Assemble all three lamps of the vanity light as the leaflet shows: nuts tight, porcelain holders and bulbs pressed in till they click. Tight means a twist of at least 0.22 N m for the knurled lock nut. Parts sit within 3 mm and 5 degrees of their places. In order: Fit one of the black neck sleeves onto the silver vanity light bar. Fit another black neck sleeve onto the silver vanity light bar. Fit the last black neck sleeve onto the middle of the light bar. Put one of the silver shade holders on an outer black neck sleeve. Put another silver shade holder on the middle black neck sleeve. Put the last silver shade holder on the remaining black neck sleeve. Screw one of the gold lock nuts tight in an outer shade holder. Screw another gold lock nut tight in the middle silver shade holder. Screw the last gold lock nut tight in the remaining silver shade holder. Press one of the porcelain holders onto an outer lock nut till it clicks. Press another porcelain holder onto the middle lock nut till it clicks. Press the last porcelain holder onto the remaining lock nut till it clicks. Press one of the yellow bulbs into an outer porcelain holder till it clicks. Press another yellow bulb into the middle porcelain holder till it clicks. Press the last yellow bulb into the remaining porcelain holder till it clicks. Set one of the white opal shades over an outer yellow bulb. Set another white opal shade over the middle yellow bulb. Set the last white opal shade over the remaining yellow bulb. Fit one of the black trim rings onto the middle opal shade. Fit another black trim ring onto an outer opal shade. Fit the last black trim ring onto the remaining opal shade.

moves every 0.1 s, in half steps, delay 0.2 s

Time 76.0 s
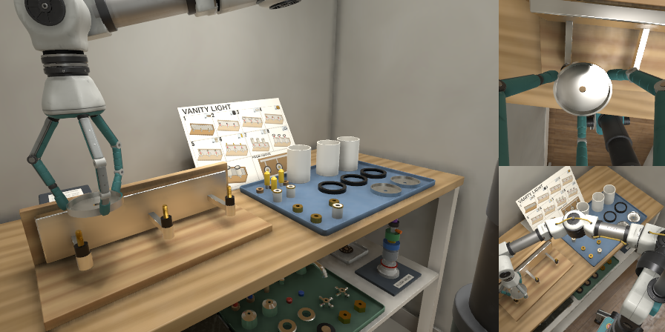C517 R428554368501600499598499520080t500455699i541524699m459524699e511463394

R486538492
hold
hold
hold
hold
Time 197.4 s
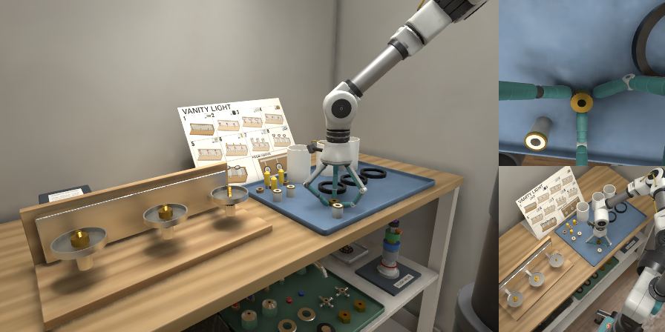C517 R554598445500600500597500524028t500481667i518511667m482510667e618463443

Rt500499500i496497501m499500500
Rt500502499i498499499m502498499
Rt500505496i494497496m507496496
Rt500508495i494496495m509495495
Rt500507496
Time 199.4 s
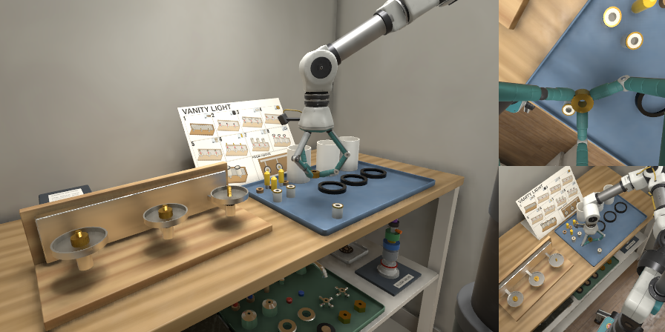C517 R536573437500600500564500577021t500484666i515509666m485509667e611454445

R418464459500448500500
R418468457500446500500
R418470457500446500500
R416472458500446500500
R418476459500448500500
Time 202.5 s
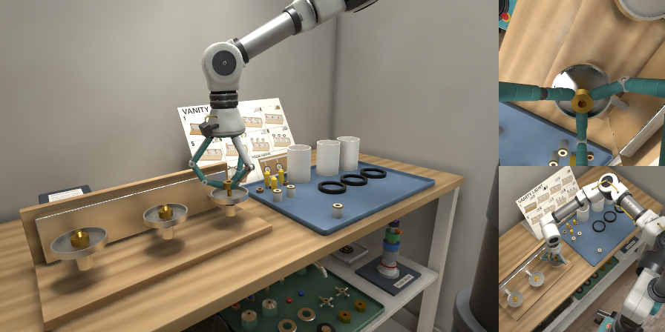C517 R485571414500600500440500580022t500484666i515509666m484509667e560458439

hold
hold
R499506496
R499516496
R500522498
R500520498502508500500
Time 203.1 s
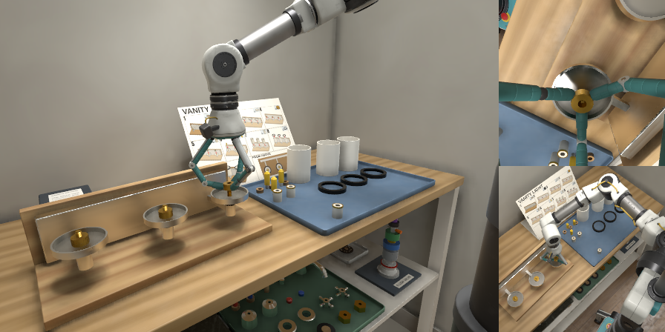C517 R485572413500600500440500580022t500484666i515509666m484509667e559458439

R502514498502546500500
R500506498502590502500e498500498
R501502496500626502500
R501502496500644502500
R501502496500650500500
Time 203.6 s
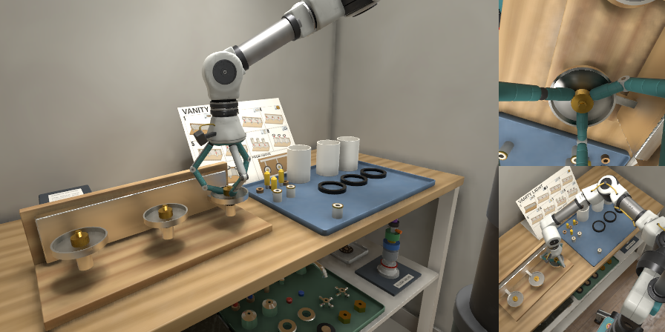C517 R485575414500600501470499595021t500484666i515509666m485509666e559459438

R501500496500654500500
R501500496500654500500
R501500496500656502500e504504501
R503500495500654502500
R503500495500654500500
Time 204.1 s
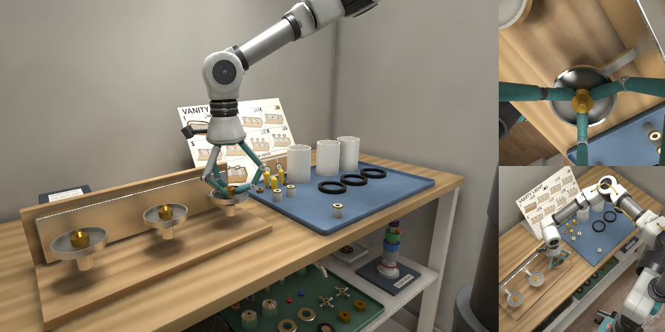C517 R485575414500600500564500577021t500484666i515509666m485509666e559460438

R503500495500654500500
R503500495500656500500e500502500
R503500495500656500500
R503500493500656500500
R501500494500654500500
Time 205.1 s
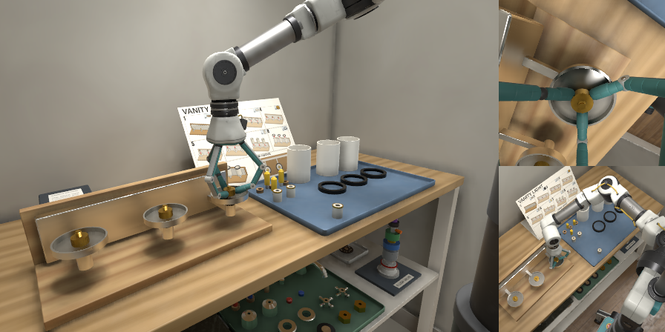C517 R485575414500600500540500408021t500484666i515508666m485509666e560462438

R501500494500656502500
R501500494500656500500e504502501
R501500494500656500500
R501500494500648500500
R501498494500610500500
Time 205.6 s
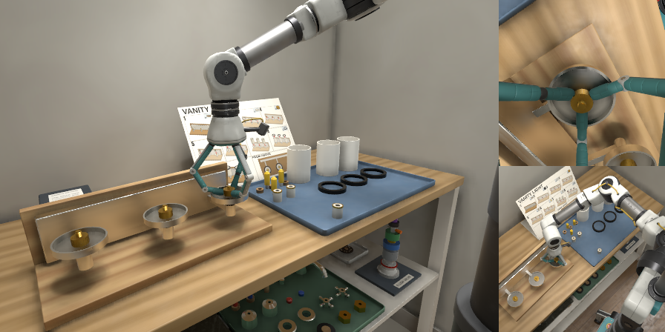C517 R485575414500600500443500418021t500484666i515508666m485509666e560462439

hold
hold
hold
hold
hold
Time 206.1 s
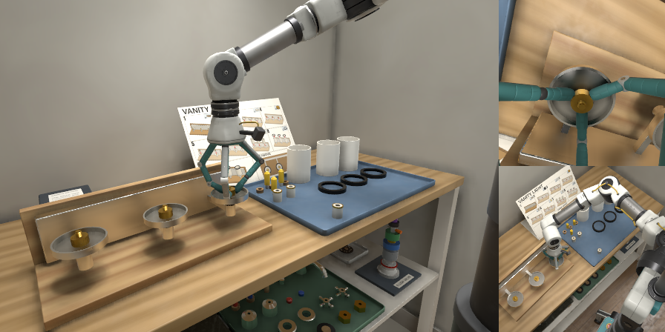C517 R485575414500600500412500453021t500484666i515509666m484509666e560462439

R499500496500498500500t500506498i492497497m508493496
R499500496500494500500t500502499i497499499m503498499
R499500496500492500500t500499500i501500500m500500501
R499500496500490500500t500499500i501501500m499501500
R499496496500484500500t500498500i502501500m498501500
R500494498500472500500t500498500i502501500m498501500
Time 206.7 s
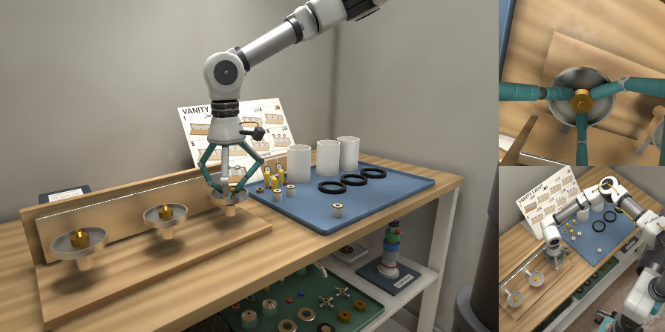C517 R485575414500600500413500451024t500482667i516509666m484509667e560462439

R500494498502436500500t500496500i503502500m497502500
R500494500502400500500
R500496498502370500500e498494500
R500498498500356500500t500499500i501501501
R500498498500350498500t500499500
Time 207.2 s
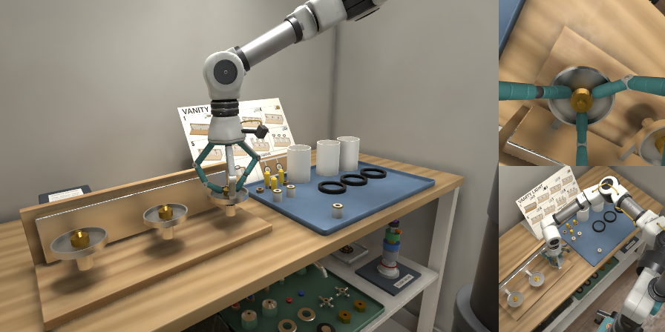C517 R485575414500600500435500424032t500478667i519511666m480512667e560462439

R502498498500348498500i501500501
R502498498500348500500m499500501
R501498496500346500500e500496500
R499498496500346500500
R500496498500346500500
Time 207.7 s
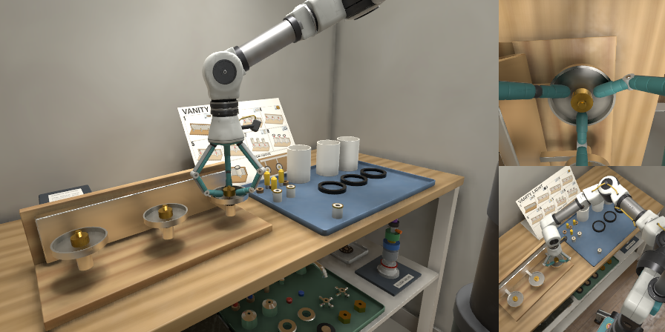C517 R485575414500600500528500404034t500477667i520511667m480512667e560462439

R500498498500348500500t500499501
R502498498500348500500
R502498498500348500500e502496502
R501498496500348500500
R499496496500348500500
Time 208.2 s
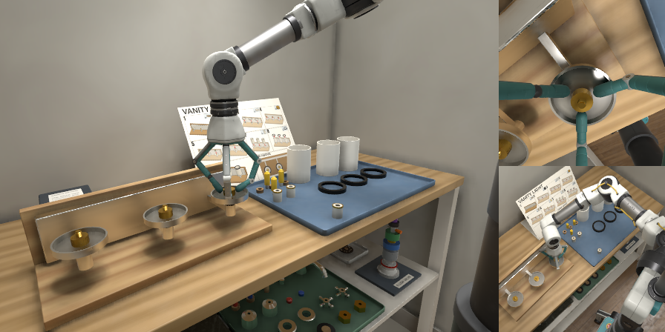C517 R485575414500600500596500473035t500476668i520511667m479512668e560461438

R499496496500348500500
R500498498500348500500
R500498498500348500500e500500500
R502498498500348500500
R499498496500346500500
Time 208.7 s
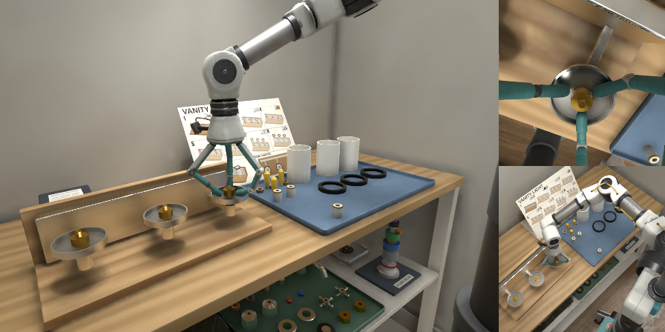C517 R485575414500600500574500567035t500476668i520511667m479512668e559460438

R501498496500346500500
R501498496500346500500e500500500
R502498498500348500500
R500498498500348500500
R500498498500348500500
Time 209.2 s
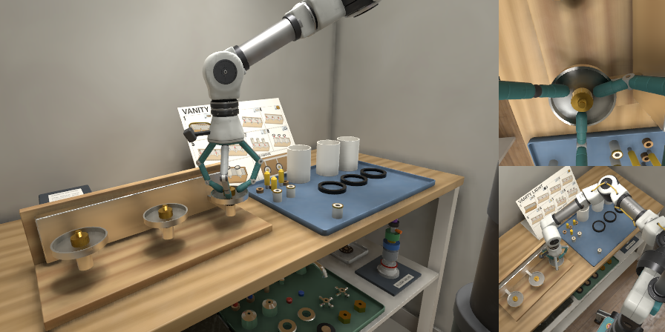C517 R485575414500600500482500598035t500476668i520511667m479512668e559460438

R500498498500356500500
R500498498500392500500
hold
hold
hold
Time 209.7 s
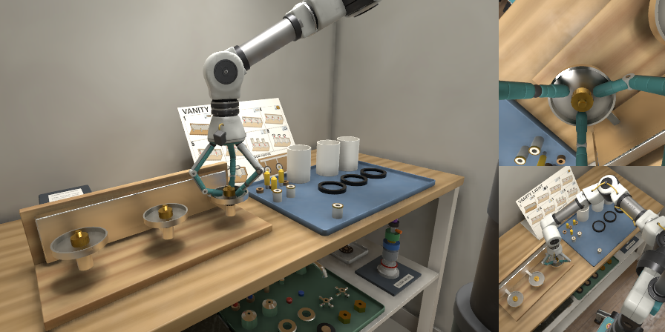C517 R485575414500600500411500546035t500476668i520511667m479512668e560460439

hold
hold
R501498496500502500500t500503500i498499501m503499500
R501498496500506500500t500505500i496498501m505498500
R501498496500510500500t500505500i496498500e498494500
R500496498502514500500t500505500i495497500m504497500e496496499
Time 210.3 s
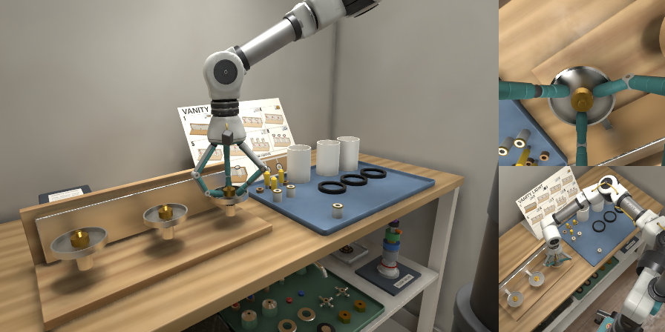C517 R485575414500600500409500541030t500478668i518511668m481511668e560460439

R500496498502526500500t500505500i499500500m504497500
R500496498500542500500t500502500m500499500
R500498498500574500500t500504497i494497497m505497497
R500498498500606500500t500508494i489494493m509495493
R499498496500632500500e500502500
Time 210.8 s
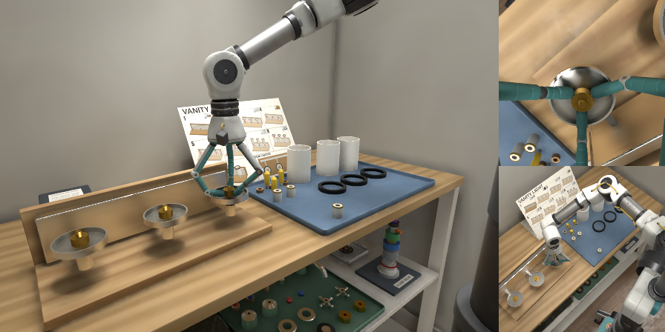C517 R485575414500600500419500559024t500483668i516510668m484509668e559460438

R499498496500644500500m508495495
R500496498500648500500i490495495m508495496
R500496498500648500500t500508496i489495495m509494496
R500496498500650500500t500509495i488494494m510494495e502498502
R500496498500650500500t500510494i486493493m512493494
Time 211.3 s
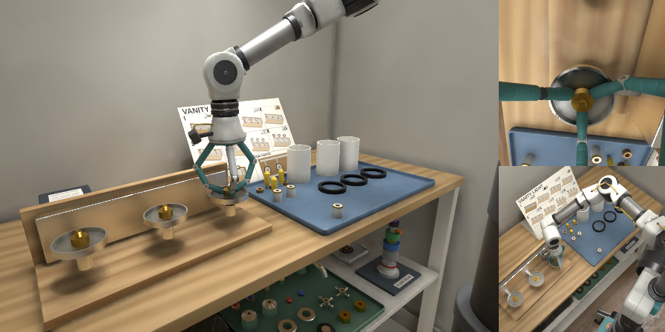C517 R485575414500600500497500600021t500483667i516508667m486509666e559460438

R500496498500650500500
R500496498500650500500
R500496498502650500500
R502496498502650500500
R502496498500650500500
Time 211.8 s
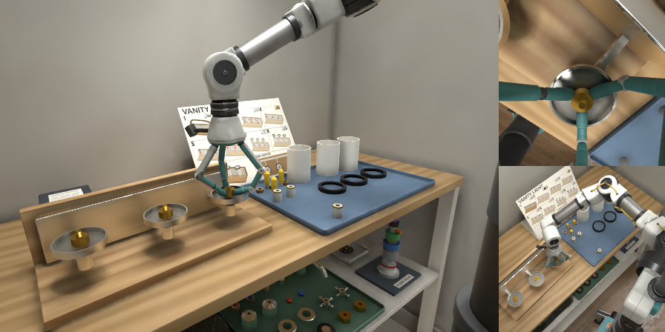C517 R485575414500600500582500558021t500484666i515508667m486509667e559460438

R502496498500650502500e504502501
R502496498500650502500
R502496498500650500500
R502496498500650500500
R502496498500650500500
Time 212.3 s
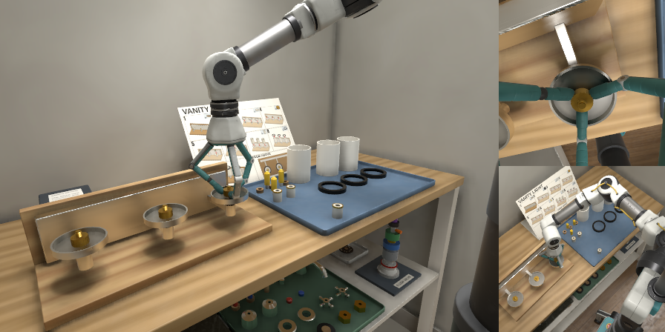C517 R485575414500600500593500463021t500484666i515508667m486509667e559461438

R502496498500650500500e504504501
R502496498502650500500
R502496498502650500500
R502496498502650500500e504502501
R502496498500650502500
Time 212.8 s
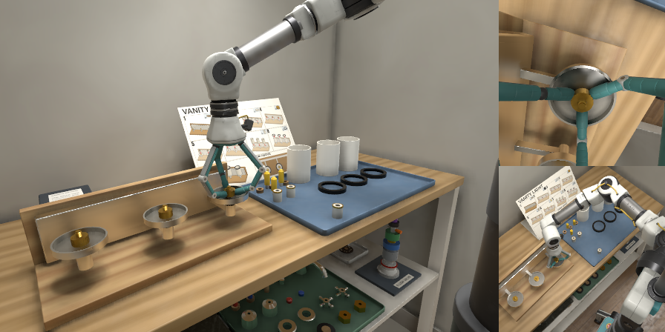C517 R485575414501600500520500402021t500484666i515508667m485509667e560462438

R501496496500650502500t500510495i486493492
R501496496500650502500e504504501
R501496496500642500500
R501496496500606500500
hold
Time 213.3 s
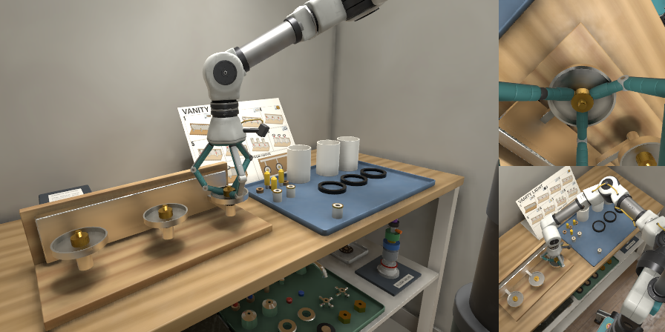C517 R485575414500600500429500429021t500484666i515508667m485509667e560462439

hold
hold
hold
hold
R501496496502498500500t500507496i489495493m509495495
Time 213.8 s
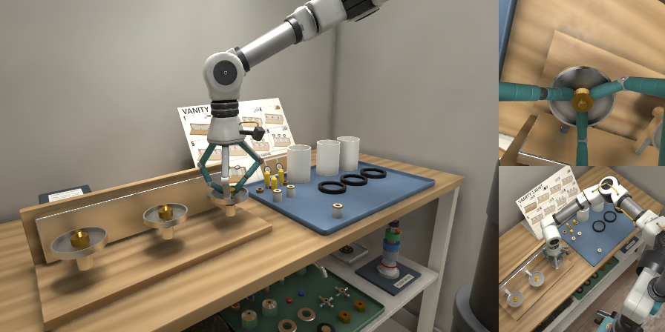C517 R485575414500600500413500451021t500484666i515508667m485509667e561462439

R501496496502496500500t500502499i496498498m503498499
R501496496502492500500t500499500i500500501m500500501
R499496496500490500500t500499500i501500500m499501500
R500498498500484500500t500498500i502501500m499501500
R500498498500470500500t500498499i502501499m499501499
R500498498500436500500t500495500i505503500m496502500
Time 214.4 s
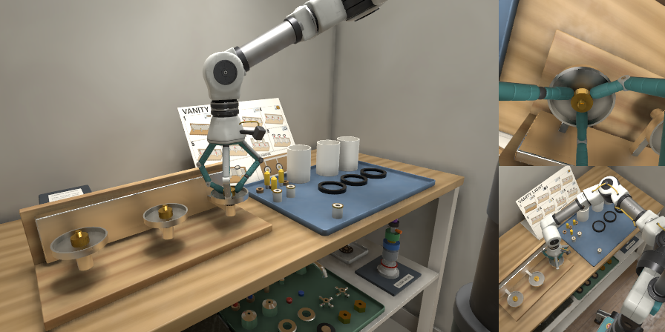C517 R485575414500600500415500447025t500482667i516509668m483510668e560462439

R500498498500400500500i504502500m496502500e498494500
R502498498500370500500
R500498498500356500500
R499498496502350500500
R499498496502350500500
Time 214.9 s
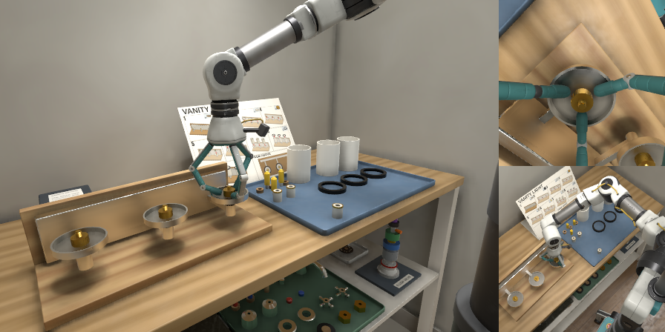C517 R485575414500600500462500407035t500477667i521512668m479512667e560462439

R502498498502348500500t500499501
R502496498500348500500e500498500
R502496498500348500500
R500498498500348500500
R499498496500348500500
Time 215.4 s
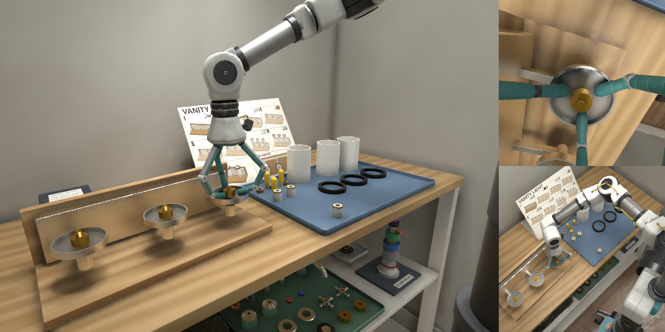C517 R485575414500600500558500418035t500476668i521512668m479512667e560461439

R499498496500348500500
R499498496500350500500e498496500
R502498498500350500500
R502498498500348500500
R500496498500348500500
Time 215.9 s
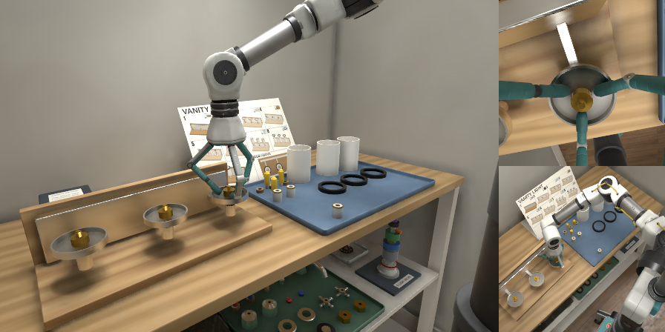C517 R485575414500600500600500505035t500476668i521512668m479512667e559461438

R500498498500348500500
R499498496500348500500
R501498496500348500500e500498500
R501498496500348500500
R500496498500348500500
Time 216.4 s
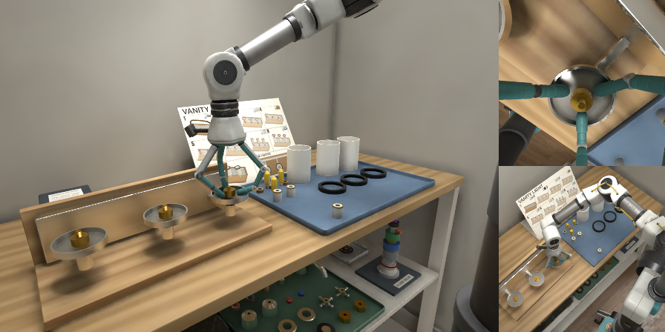C517 R485575414500600500549500587035t500476668i521512668m479512667e559461438

R500498498500348500500
R500498498500350500500
R502498498500350500500
R501498496500348500500e498494500
R501498496500356500500
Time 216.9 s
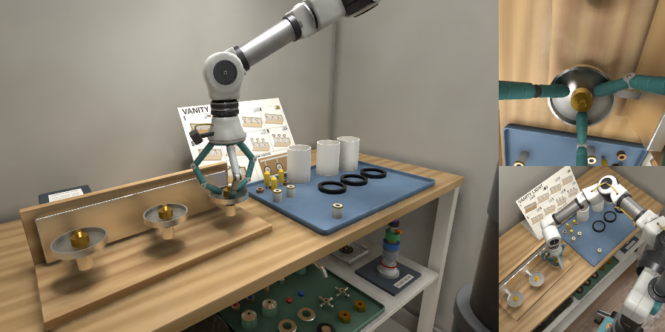C517 R485575414500600500453500588035t500476668i521512668m479512667e559460438

R499498496500392500500
hold
R500496498502472500500
hold
hold
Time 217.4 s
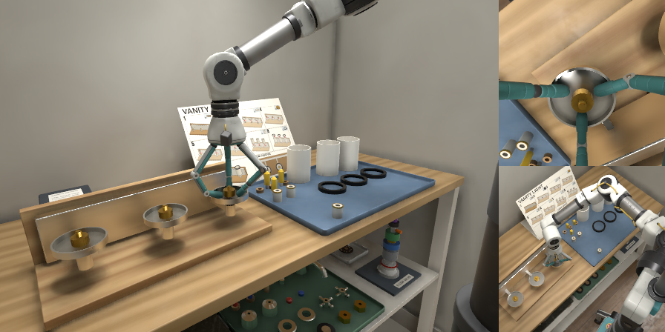C517 R485575414500600500409500541035t500476668i521512668m479512667e559459438

hold
R500498498500504500500t500503500i497499500m502499500
R500498498500506500500t500505500i495498500m504498500
R500498498500512500500t500505500
R500498498500516500500t500505500i496497500m504497500
R500498498500526500500t500505500i496497500m504497500
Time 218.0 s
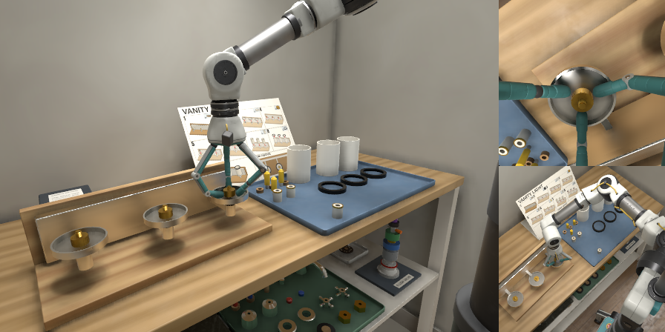C517 R485575414500600500409500541028t500480668i517510668m482511667e559459438

R500498498500542500500t500502500i500499500m504497500
R502498498500574500500t500503498i497499498m502499498
R499498496500606500500t500507495i491496495m507496495
R499498496500630500500t500509494i488495493m508495494
R499498496500644500500i489495494
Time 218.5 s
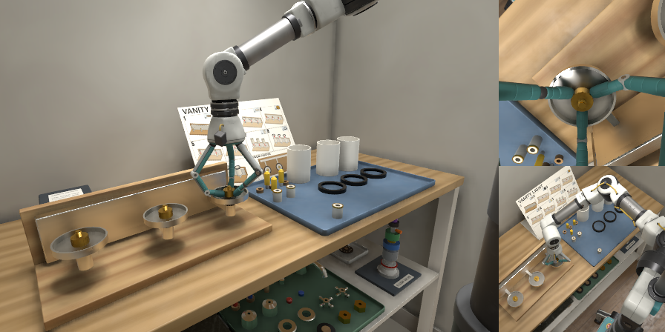C517 R485575414500600500423500564023t500483668i517509668m485509667e559460438

R500496498500648500500t500507496i490495495m508494496e504502501
R500496498500650500500
R500496498502650500500t500508495i489495494m509494495
R500496498502650500500t500510494i488494493m510493494
R502496498502650500500t500511494i487494493m512493494e504502501
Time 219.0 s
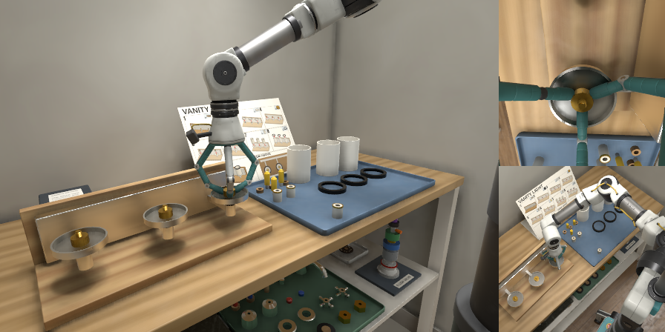C517 R485576414500600500506500600021t500483667i515508667m486509667e559460438

R502496498500650502500m512492493
R502496498500650502500
R502496498500650502500e502498502
R502496498500650500500
R502496498500650500500
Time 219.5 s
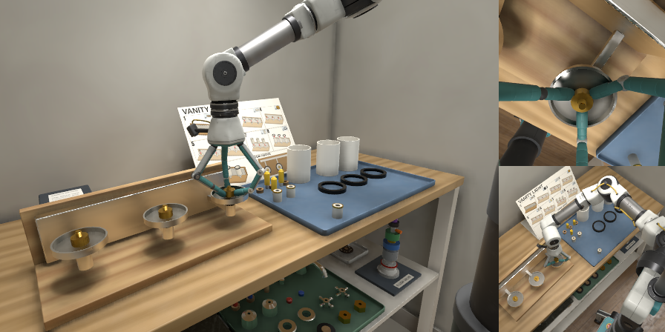C517 R485576414500600500587500549021t500484666i515508667m486509666e559461438

R502496498500650500500
R502496498500650500500
R502496498500650500500
R502496498500650500500
R502496498502650502500e500500500
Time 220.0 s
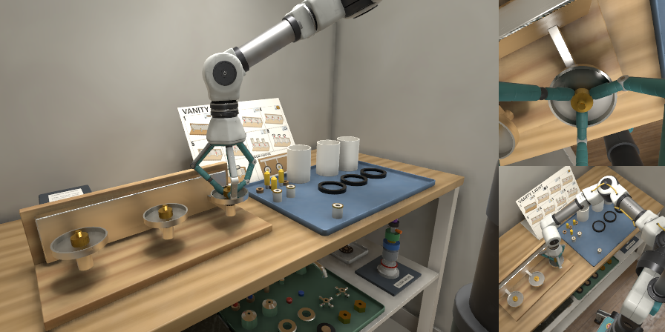C517 R485576414500600500589500454021t500484666i515508667m485509666e560461438

R502496498502650502500
R502496498502650500500
R502496498500650500500
R502496498500650500500
R502496498500650502500e504504501
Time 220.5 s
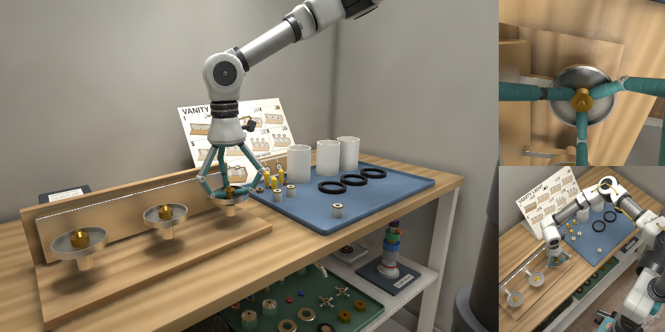C517 R485576414500600500510500400021t500484666i515508667m485509666e560462438

R501496496500650502500
R501496496500642502500t500510495i486493492
R501496496500606500500
hold
Rt500506498i490496495m508494496
